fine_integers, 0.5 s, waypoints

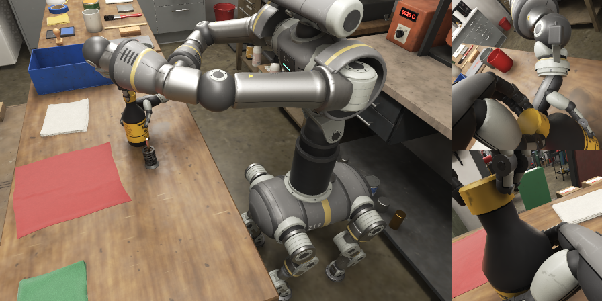R 661 -128 76, 43 75 -50, 87 -50 0, 63, tips 14 4 104, 17 79 106, 3 79 105, -10 79 102, -23 78 91. L 659 -131 180, 0 0 -100, 42 91 0, 29, tips 13 -19 104, 17 -61 105, 3 -62 105, -10 -55 102, -23 -56 92. Camera 676 759 696, -26 -71 -66, -94 34 1
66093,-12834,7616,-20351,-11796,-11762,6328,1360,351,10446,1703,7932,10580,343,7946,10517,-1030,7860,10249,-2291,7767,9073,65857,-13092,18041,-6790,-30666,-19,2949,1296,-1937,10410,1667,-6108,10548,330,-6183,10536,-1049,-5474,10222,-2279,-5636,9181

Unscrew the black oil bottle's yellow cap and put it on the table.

66032,-12769,7593,-20891,-11220,-12138,4929,1356,4290,9655,1803,6532,10680,345,6680,10421,-963,7083,10301,-2287,7775,9108,65818,-13086,18055,5774,-30851,0,1497,1574,-5110,9116,1672,-3980,9843,414,-4780,10048,-1049,-5403,10220,-2281,-5580,9179
